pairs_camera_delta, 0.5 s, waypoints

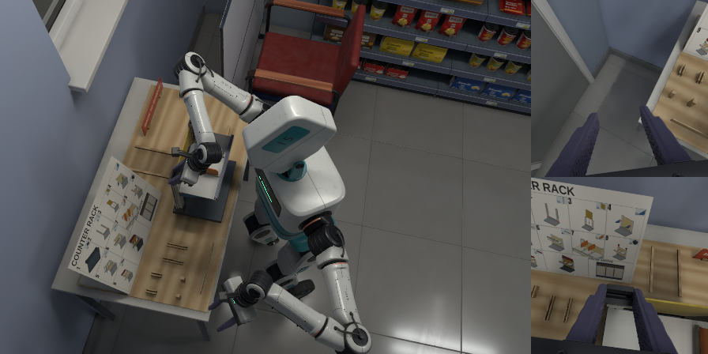R -313 -2 1599, -57 26 78, 19 -88 44, 37. L -150 437 1449, -52 55 66, -41 -83 37, 60. Base. Camera 1792, 7 -43 -90

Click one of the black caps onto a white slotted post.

R: position x=+0 y=+1 z=+3 rotation rx=+0.1 ry=+0.3 rz=-0.2 grip=+19 | L: position x=+0 y=+0 z=+0 | base forward=+0 left=+0 turn_left=+0.0
